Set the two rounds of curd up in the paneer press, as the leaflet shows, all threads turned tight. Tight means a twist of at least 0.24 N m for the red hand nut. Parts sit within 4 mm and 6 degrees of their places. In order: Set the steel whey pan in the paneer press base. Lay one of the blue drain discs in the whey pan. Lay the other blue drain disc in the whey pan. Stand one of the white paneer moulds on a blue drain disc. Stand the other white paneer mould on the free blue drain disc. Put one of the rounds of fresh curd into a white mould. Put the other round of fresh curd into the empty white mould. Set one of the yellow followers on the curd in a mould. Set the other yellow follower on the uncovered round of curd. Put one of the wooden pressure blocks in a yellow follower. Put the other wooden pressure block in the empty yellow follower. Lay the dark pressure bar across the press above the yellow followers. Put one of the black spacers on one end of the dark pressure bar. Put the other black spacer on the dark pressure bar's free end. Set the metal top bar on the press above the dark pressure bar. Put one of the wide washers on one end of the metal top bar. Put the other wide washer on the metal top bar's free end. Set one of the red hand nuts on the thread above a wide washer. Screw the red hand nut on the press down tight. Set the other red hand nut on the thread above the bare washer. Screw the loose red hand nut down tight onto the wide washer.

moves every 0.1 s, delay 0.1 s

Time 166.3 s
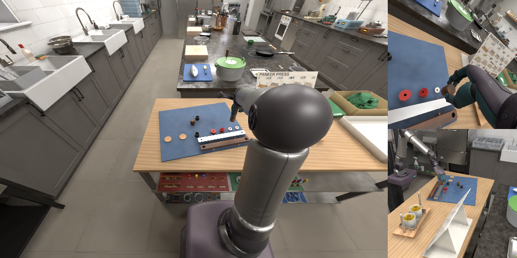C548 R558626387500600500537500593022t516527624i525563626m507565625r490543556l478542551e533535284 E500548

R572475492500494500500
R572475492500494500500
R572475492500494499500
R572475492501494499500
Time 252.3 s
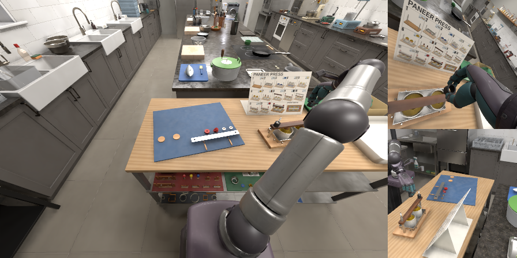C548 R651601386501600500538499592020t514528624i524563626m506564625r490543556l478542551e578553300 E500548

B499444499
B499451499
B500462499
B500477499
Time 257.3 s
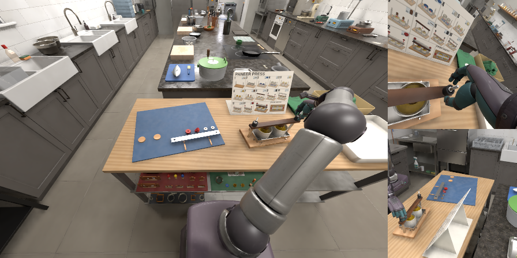C548 R649626388499600502537499593039t515520625i524574626m506574626r490541565l479539559e579556301 E500548

R499441499
R499433498
R496429498500499500500
R489432497
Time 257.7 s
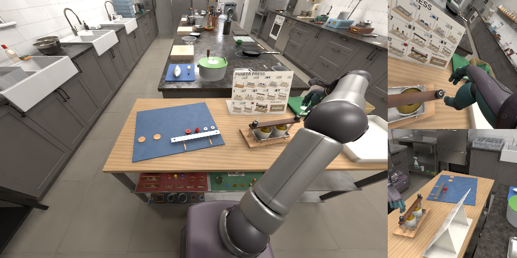C548 R650608388499600502537499593039t515520625i524574626m506574626r490541566l479539560e578554300 E500548

R473446496500496500500
R457462495500494500500
R442482494500492500500
R434499493500492500500
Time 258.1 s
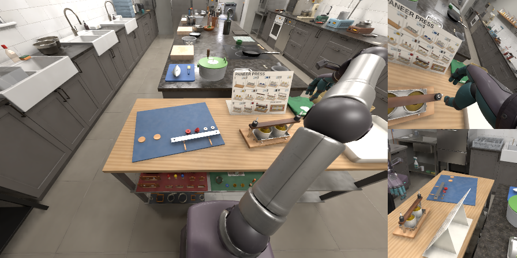C548 R641592387499600502534498594039t515520625i524574626m506574626r490541566l479539560e574550298 E500548

R430513493500492500500
R430521493500492500500
R431525493500492500500
R431526493499492500500
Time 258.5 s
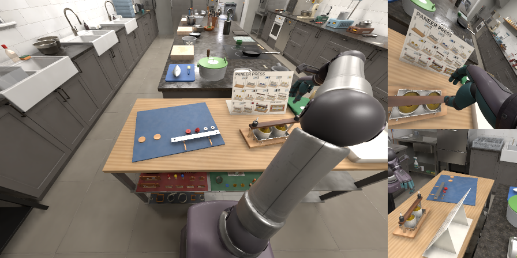C548 R620595385499600502525498597039t515520625i524574626m506574626r490541566l479539560e561541290 E500548

R431527493499492500500
R431527493500492500500
R432527492500491500500
R432527492500491500500
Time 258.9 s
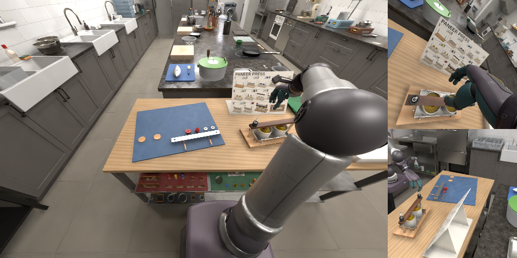C548 R601603384499600501518499598039t515520625i524574626m506574626r490541566l479539560e552536282 E500548

R432527493500491500500
R432528493500491500500
R432528493500492500500
R432527493499492500500
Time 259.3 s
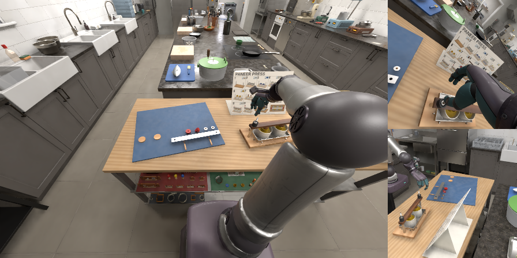C548 R579612382499600501508499600039t515520625i524574626m506574626r490541566l479539560e546533277 E500548

R432527493499492500500
R432527493500491500500
R433528492500491500500
R433527492500492500500
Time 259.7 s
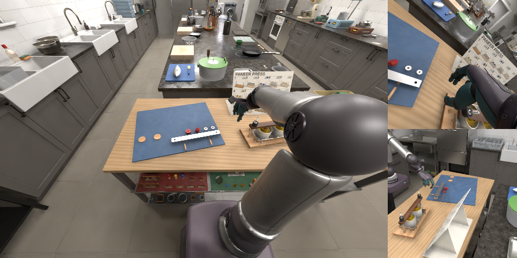C548 R555622380500600501497499600039t515520625i524574626m506574626r490541566l479539560e542532274 E500548

R433527493500492500500
R432527493500492500500
R432528493500492500500
R432528493500493500500
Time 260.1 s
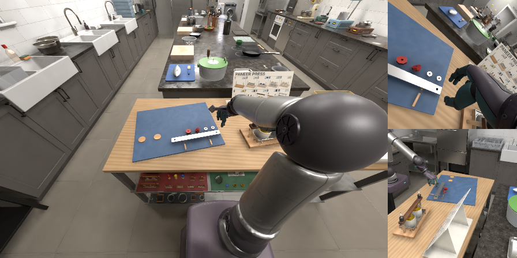C548 R536630378500600501490499599039t515520625i524574626m506574626r490541566l479539560e540532275 E500548

R433528493500493500500
R435530493500494500500
R440532494500494500500
R448533494500494501500
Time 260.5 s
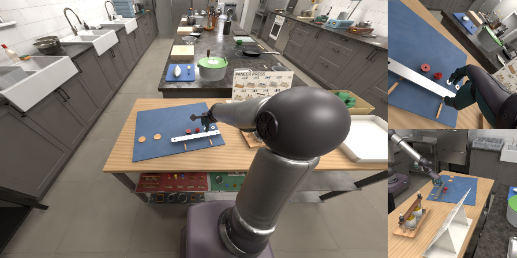C548 R512640376500600500481500598039t515520625i524574626m506574626r490541566l479539560e535534280 E500548

R463530495
R479524496
R491515498
hold
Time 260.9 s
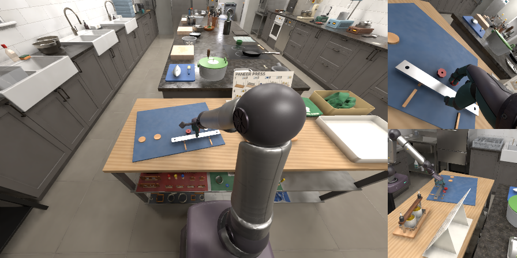C548 R501649375500600500477500597039t515520625i524574626m506574626r490541566l479539560e528536287 E500548

hold
R500500499
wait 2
R502503499
R502507500500500499500
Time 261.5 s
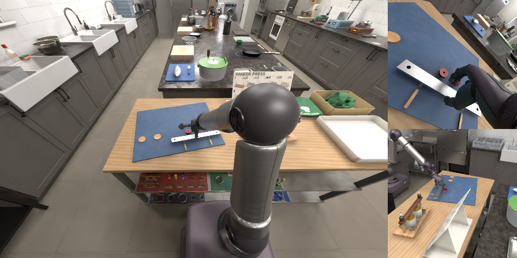C548 R500651375499600500477500597039t515520625i524574626m506574626r490541566l479539560e527537288 E500548

R502514500
R502518500
R502519500
R502515500t500506500i500494500m500494500
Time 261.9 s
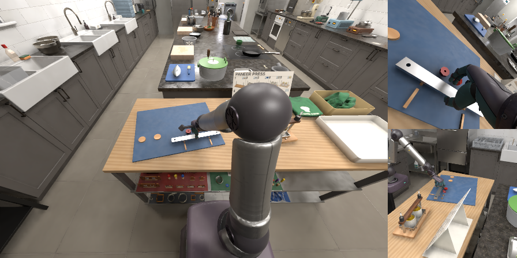C548 R500654375500600500477500597039t515520625i524574626m506574626r490541566l479539560e525538291 E500548

R501509499501501500500
R501504499t500505500i500494500m500494500
Rt500505500i500499500m500499500
Rt500505499i499497499m500497499
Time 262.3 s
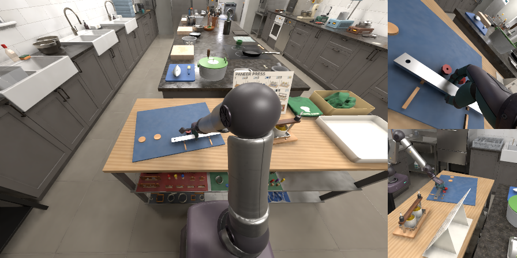C548 R500658375500600500478500597030t515525625i524569626m506569626r490541566l479539560e523539293 E500548

Rt501513496i499493498m500492497r500500498l500500498
Rt502521493i499488497m499488495r500500497l501500497
Rt502522493i499488497m499488495
Rm499488496r500500497l501501497
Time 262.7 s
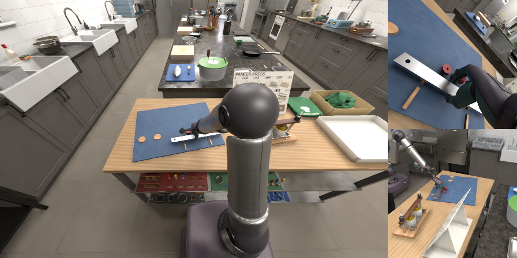C548 R500659375500600501478499598027t515527624i524568625m506569625r490541564l479539558e523539293 E500548

Ri498488497r500500497
Rl500500498
R501498499m500488496r500500497l500500498
R501493499
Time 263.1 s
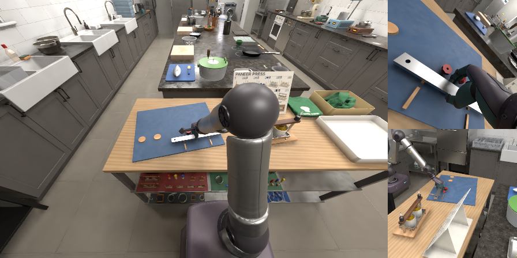C548 R500659375500600501478499597027t515527624i524568625m506568625r490541560l479540554e523539293 E500548

R501485499r500501497l500501498
R503468500
R507453500
R518441500r499501499l500501499
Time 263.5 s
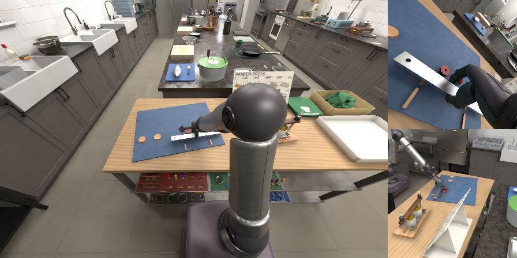C548 R501654375501600500478500598027t515526624i524568625m506568626r490541557l479541552e524538291 E500548

R530438500
R543440501
R552446501
R558452502
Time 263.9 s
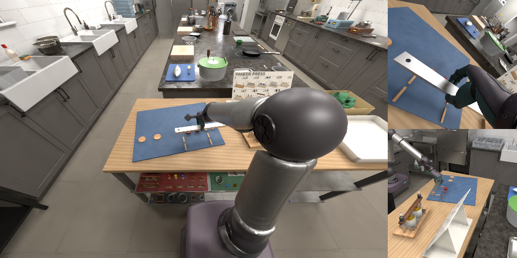C548 R510635376500600501478499598027t515526624i523568625m506568626r490542556l478542551e533533279 E500548

R563457502499501500500
R565461502
R567464502
R568465502
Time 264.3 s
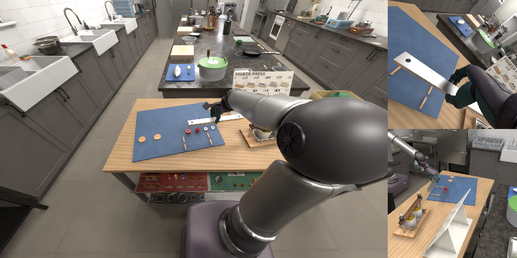C548 R527623377500600500479500598027t515526624i523568625m506568626r490542556l478542551e538532271 E500548

R568466502
R569466502501501500500
R569466502
R568466502
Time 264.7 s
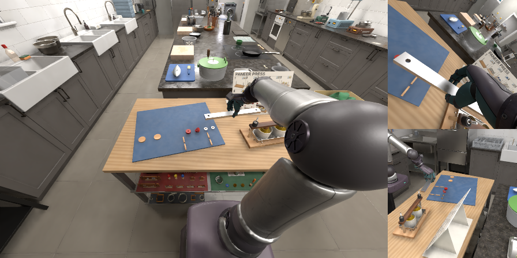C548 R551611378500600500479500598027t515526624i523568625m506568626r490542556l478542551e540532270 E500548

R568466502500501500500
R568466502
R569467502
R569467502
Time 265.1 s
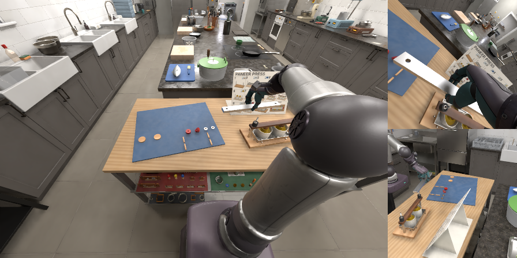C548 R572601379500600500480500598027t515526624i523568625m506568626r490542556l478542551e544532273 E500548

R569468501500501500500
R569471501
R570476501
R568487502
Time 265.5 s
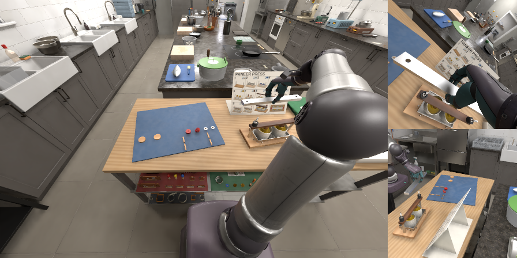C548 R594592380500600500481500598027t515526624i523568625m506568626r490542556l478542551e551535280 E500548

R563499502500501500500
R547518501
R530532500
R514534499
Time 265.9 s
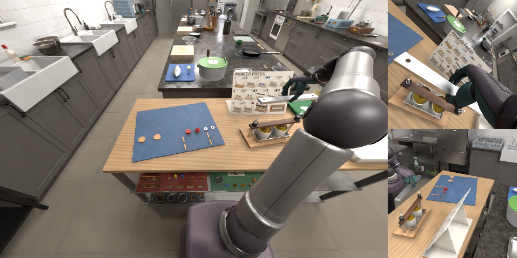C548 R612591381500600500482500598027t515526624i523568625m506568626r490542556l478542551e562540288 E500548

R506528499
R501517499
hold
hold
